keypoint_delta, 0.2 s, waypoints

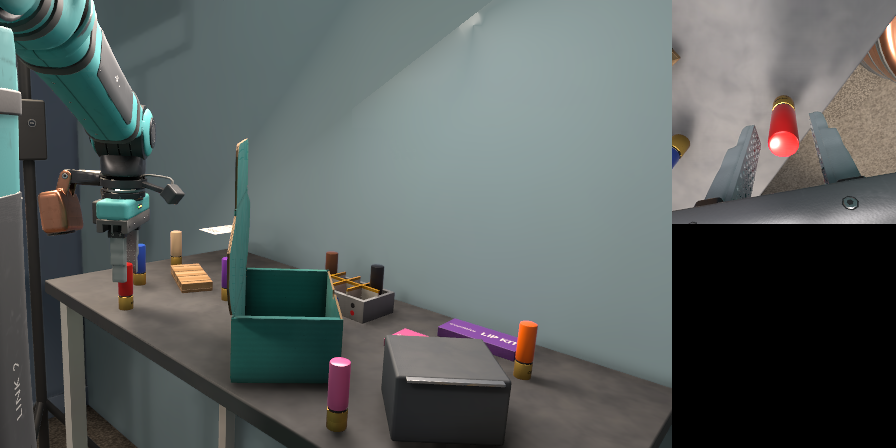R -329 263 851, -1 100 0, 4 0 -100, 42. Base. Camera 329, 1 19 98, 100 -6 0

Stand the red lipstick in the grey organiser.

R499500500501500474499500524 B500500500
